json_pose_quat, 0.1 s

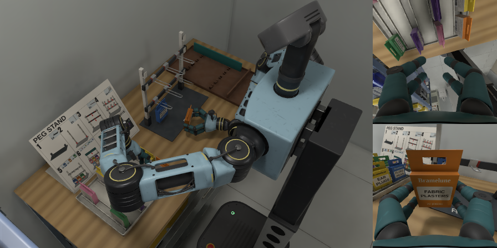R 451 -113 883, 93 35 -12, 37 -93 10, 65, tips 18 -40 131, 19 40 131, -19 40 131, -19 -41 131. L 410 271 1010, -28 -6 -96, -25 -96 13, 33, tips 19 25 131, 19 -24 131, -19 -25 131, -19 25 131. Base. Camera -84 669 2015, 36 -52 -77, -82 -58 0
{"right": {"position": [0.451, -0.113, 0.883], "rotation": [0.087, -0.727, -0.173, -0.658], "gripper": 0.065, "thumb": [0.018, -0.040, 0.131], "index": [0.019, 0.040, 0.131], "middle": [-0.019, 0.040, 0.131], "ring": [-0.019, -0.041, 0.131]}, "left": {"position": [0.410, 0.271, 1.010], "rotation": [0.050, 0.980, -0.135, -0.135], "gripper": 0.033, "thumb": [0.019, 0.025, 0.131], "index": [0.019, -0.024, 0.131], "middle": [-0.019, -0.025, 0.131], "ring": [-0.019, 0.025, 0.131]}, "base": [0.000, 0.000, 0.000]}

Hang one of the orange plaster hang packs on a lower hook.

{"right": {"position": [0.490, -0.170, 0.865], "rotation": [0.029, -0.763, -0.064, -0.643], "gripper": 0.050, "thumb": [0.018, -0.034, 0.131], "index": [0.019, 0.032, 0.130], "middle": [-0.019, 0.031, 0.130], "ring": [-0.019, -0.032, 0.131]}, "left": {"position": [0.410, 0.342, 0.975], "rotation": [0.024, 0.987, -0.065, -0.146]}}
